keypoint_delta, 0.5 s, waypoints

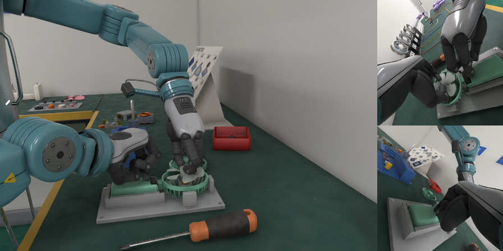R -82 228 503, 28 86 43, 48 -51 71, 0, tips 21 44 80, 17 47 124, 6 44 74. L -12 227 517, 0 100 0, -44 0 90, 4, tips 18 -32 107, 18 -59 109, 6 -45 63. Base. Camera 278, -1 26 97, 100 3 0

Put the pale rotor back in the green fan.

R503518500496504491496505492t500499500i503487494m500500500 L503511500501500495497500503t501495497i501506497m500500501 B500500500
